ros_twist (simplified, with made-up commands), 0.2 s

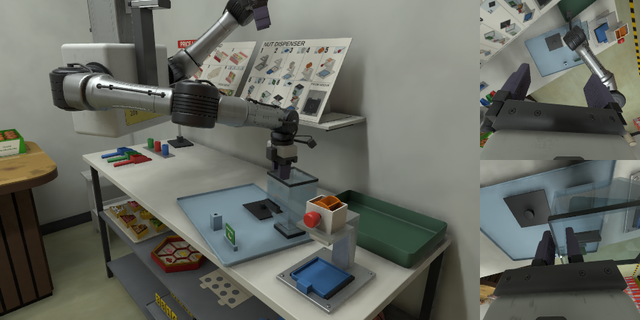R 543 54 175, 0 0 -100, 75 -66 -1, 22. L 463 90 621, 24 9 -97, 34 -94 0, 93. Base. Camera 799 -892 545, -37 88 -31, 92 38 -1

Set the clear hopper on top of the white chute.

right_twist: {linear: {x: -0.001, y: -0.001, z: -0.009}, angular: {x: 0.00, y: 0.00, z: 0.00}}
right_gripper: {position: 0.022}
left_twist: {linear: {x: 0.000, y: 0.000, z: 0.000}, angular: {x: 0.00, y: 0.00, z: 0.00}}
left_gripper: {position: 0.093}
cmd_vel: {linear: {x: 0.000, y: 0.000}, angular: {z: 0.00}}
